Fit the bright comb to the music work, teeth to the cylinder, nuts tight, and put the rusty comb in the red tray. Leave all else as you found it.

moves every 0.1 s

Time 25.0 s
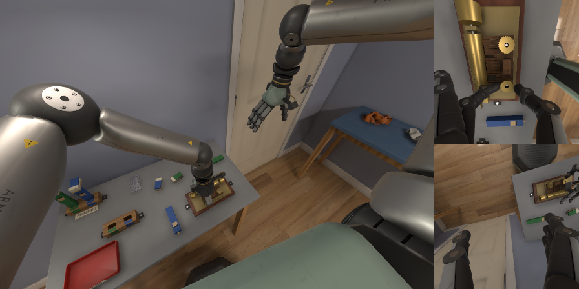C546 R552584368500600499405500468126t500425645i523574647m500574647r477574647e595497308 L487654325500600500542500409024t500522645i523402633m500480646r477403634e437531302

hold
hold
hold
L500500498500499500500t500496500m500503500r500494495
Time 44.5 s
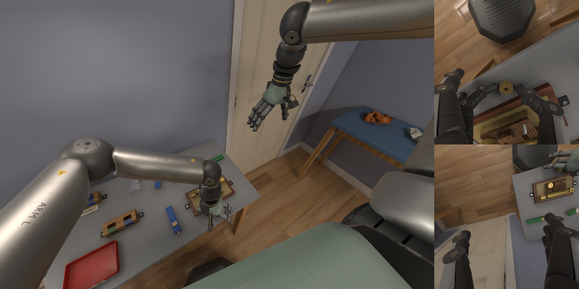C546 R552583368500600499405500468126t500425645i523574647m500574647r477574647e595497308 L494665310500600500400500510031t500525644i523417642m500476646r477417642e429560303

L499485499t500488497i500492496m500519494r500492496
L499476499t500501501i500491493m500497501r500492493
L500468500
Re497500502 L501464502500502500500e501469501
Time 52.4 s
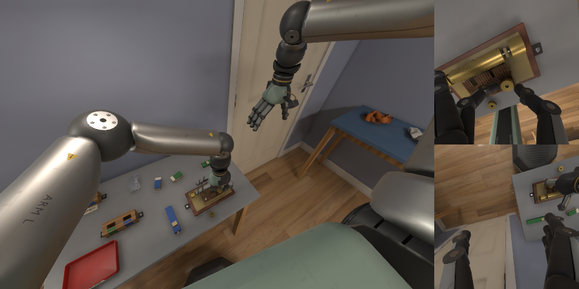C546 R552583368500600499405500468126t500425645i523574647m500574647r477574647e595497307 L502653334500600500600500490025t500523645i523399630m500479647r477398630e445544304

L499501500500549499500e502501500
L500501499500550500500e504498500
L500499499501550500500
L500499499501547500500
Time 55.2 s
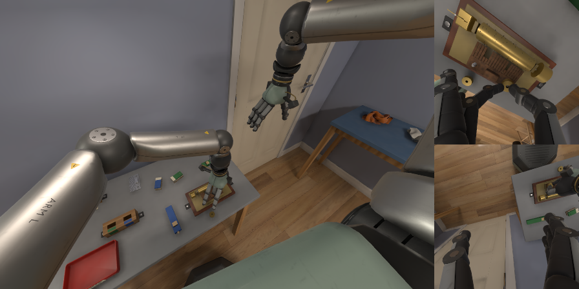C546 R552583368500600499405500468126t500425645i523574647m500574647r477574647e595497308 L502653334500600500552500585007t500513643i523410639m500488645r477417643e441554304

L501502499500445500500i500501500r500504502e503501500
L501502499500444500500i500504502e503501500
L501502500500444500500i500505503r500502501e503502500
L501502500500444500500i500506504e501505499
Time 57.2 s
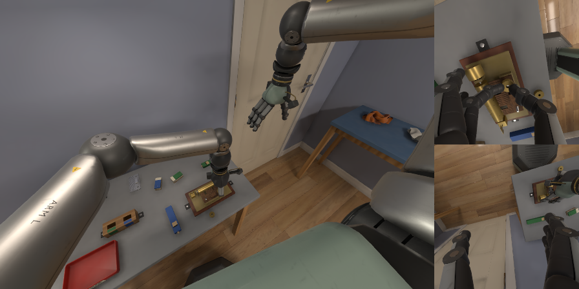C546 R552583368500600499405500468126t500425645i523574647m500574647r477574647e595497308 L503653334501600500511500401007t500513643i523421645m500488645r477422645e440558304

hold
L499502498500501500500t500495498i500498499m500512495r500498499
L499501498500503500500t500501500i500489494m500504499r500488494
L499500498500509500500t500506501i500486492m500495501r500484491
L499500498500518500500t500508502i500481487m500491502r500481488e504493501
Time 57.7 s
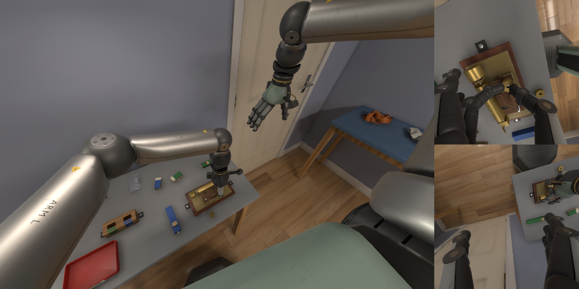C546 R552583368500600499405500468126t500425645i523574647m500574647r477574647e595497307 L503653334501600500504500400007t500514643i523413641m500489645r477413640e440558304

L499499497500533500500t500510502i500484488m500490502r500485489
L499499497501547500500t500510503r500490492
L500499498501553500500t500506502m500498501e507483501
L500498499500554500500t500501500
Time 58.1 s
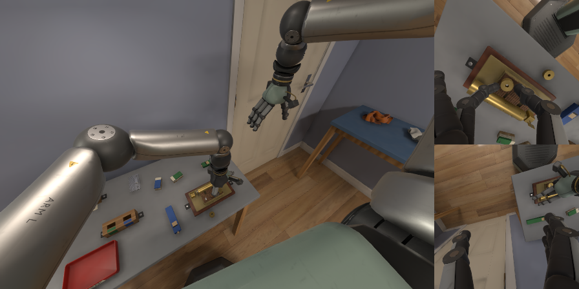C546 R552583368500600499405500468126t500425645i523574647m500574647r477574647e595497307 L503652334500600500454501411025t500522645i523399630m500480646r477399630e442551304

L500498499500555500500t500499500
L497499501501554500500t500497499r500499500e509481499
L494499506502553500500t500496499e507485499
L492500510502554500500t500495499e502494500
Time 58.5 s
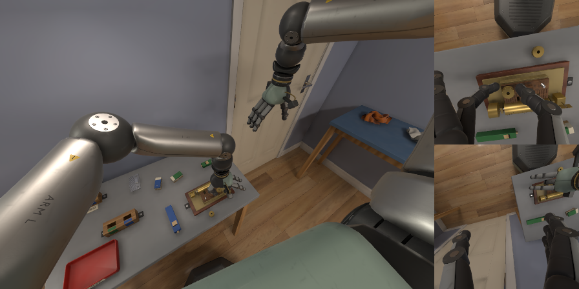C545 R552583368500600499405499468126t500425645i523574647m500574647r477574647e594497309 L504653331501600498401500483026t500524645i523398629m500480647r477397628e445545305

L492501515503555500500t500496499e501500500
L499504502500556500500t500499500e500504501
L501501497501556500500e501499500
L500499495501554500500t500501500m500501499e501498500
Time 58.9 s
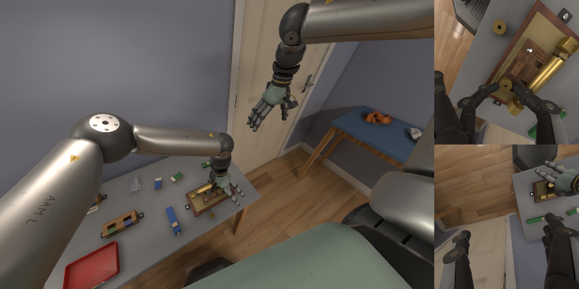C546 R552584368500600499405500468126t500425645i523574647m500574647r477574647e595497307 L503654333500600500421500561024t500521645i523398629m500479647r477397629e446545303

L499498495501553500500e500502500
L499499498500554500500e499504501
L499500500500554500500
L499499500500554500500e501499500
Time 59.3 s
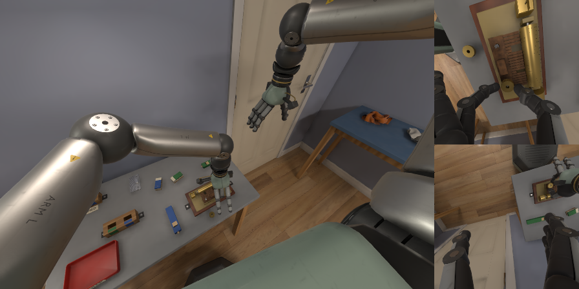C546 R552584368500600499405500468126t500425645i523574647m500574647r477574647e595497308 L503654334500600500481500598023t500522645i523398629m500480646r477397629e445545304

L499497499500553500500e499503500
L499497498500553500500e500502500
L499496499500554500500e501498500
L499498499500553500500e502499500
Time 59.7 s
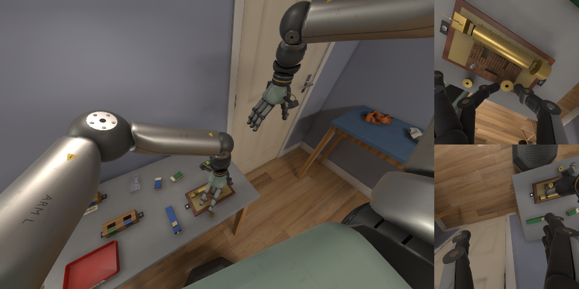C546 R552583368500600499405500468126t500425645i523574647m500574647r477574647e595497307 L502652334500600500566500575023t500522645i523398629m500480646r477397629e445544304

L499499499500554499500e500499500
L500499499500554499500e501500500
L500500499501554500500e502502500
L500501499501553500500e502504500
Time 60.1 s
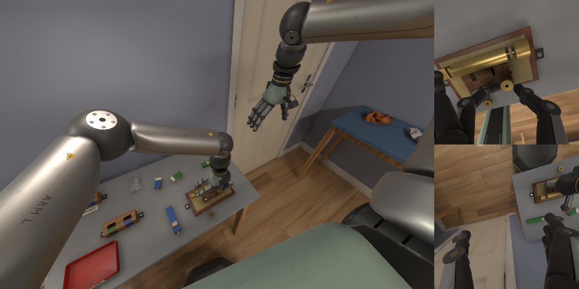C546 R552583368500600499405500468126t500425645i523574647m500574647r477574647e595497307 L502652334500600500599500513023t500522645i523398629m500480646r477397629e445544304

L499501499500554500500e503502500
L499500499500554500500e503502500
L500500499500554500500
L500500499500550499500
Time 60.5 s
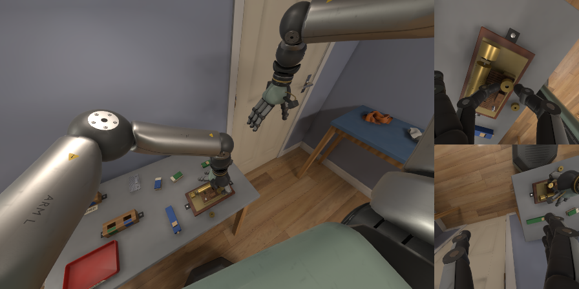C546 R552583368500600499405500468126t500425645i523574647m500574647r477574647e595497307 L503653334500600500577500437023t500522645i523398629m500480646r477397629e446543304

L499499499500531500500
L499499498500511500500
hold
hold
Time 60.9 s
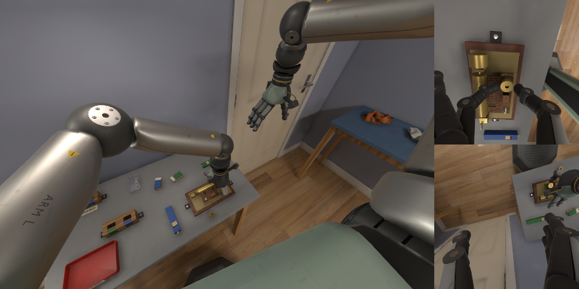C546 R552583368500600499405500468126t500425645i523574647m500574647r477574647e595497307 L502653334500600500548500412023t500522645i523398629m500480646r477397629e447540303

L499500499500498500500t500499500m500501500
L500500498t500496500m500504500
L500499498501498500500
L500499498501497500500t500496500m500504500
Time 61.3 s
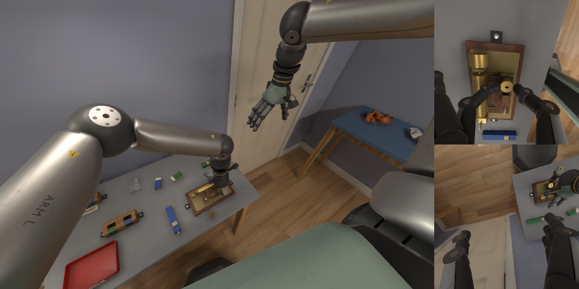C546 R552583368500600499405500468126t500425645i523574647m500574647r477574647e595497307 L503653334500600500550500413020t500520645i523398629m500482647r477397629e447540303

L499499499500493500500t500498499m500504499
L499499499500485500500t500494498i500504504m500511496r500503502
L499499498500469500500t500491497i500506505m500515494r500506505
L499500498500454500500t500496498m500507497r500506505
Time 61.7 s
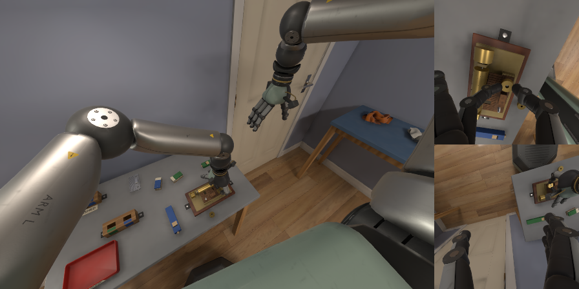C546 R552583368500600499405500468126t500425645i523574647m500574647r477574647e595497308 L502653334500600501571500429013t500518644i523400632m500486645r477400631e446543304

L499501498500447500500t500496499i500505504m500505499r500506505
L500502497500445500500i500505504m500505499r500506505
L500502497500446500500t500496499i500506504m500507498
L500502497500445500500t500496499m500508497
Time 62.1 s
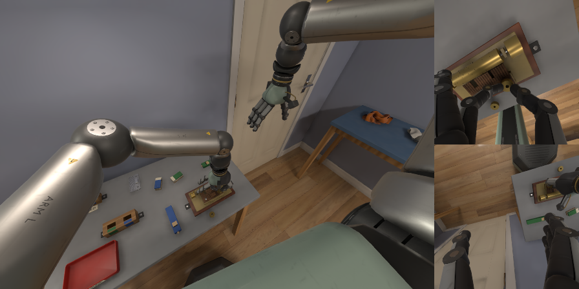C546 R552583368500600499405500468126t500425645i523574647m500574647r477574647e595497308 L502653334500600501600500503010t500515643i523407637m500487645r477406637e442550304

L500502497500445500500t500495499i500504502m500509497r500501500
L501502497500446500500t500496499i500505503m500510496e501511500
L501502498500445500500t500495499i500506504m500511496r500501500e503503500
L501503498500446500500t500495498i500506504m500513495r500506503e502503499
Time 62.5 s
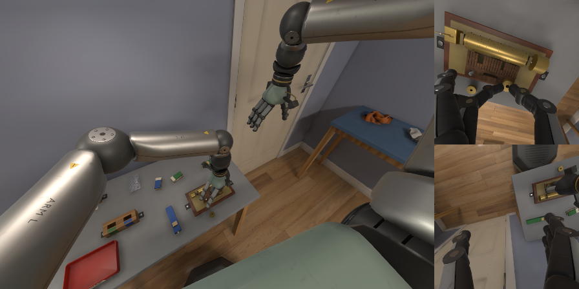C546 R552583368500600499405500468126t500425645i523574647m500574647r477574647e595497308 L503653334500600501565500576007t500513643i523413640m500488645r477408637e441554304

L501502498500445500500t500494498i500506503r500507504e503503500
L501503499500446499500m500515494r500507504e503502501
L501502499500446499500t500493497i500504502r500506504e502504501
L500502499500444500500i500503502r500506503e503500500
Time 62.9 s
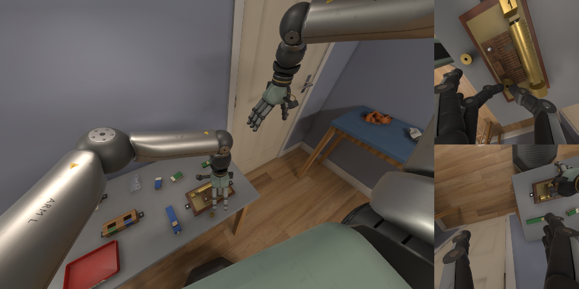C546 R552583368500600499405500468126t500425645i523574647m500574647r477574647e595497308 L503653334500600501499499600007t500513643i523418643m500488645r477415641e441555304

L500503499500445500500i500503502r500506503e505499501
L500502500500445500500e504502501
L500502500500445500500e502502499
L500502500500445500500e502503499
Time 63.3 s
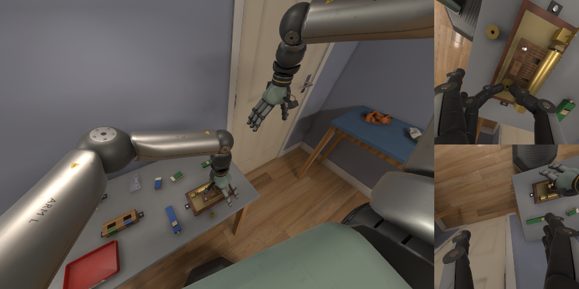C546 R552583368500600499405499468126t500425645i523574647m500574647r477574647e595497308 L503653334500600500426500567007t500513643i523421645m500488645r477421644e442554304

L499502500500446500500e502503500
L499502500500445500500e501500499
L499502499500444500500e501503500
L498502499500444500500e500503500
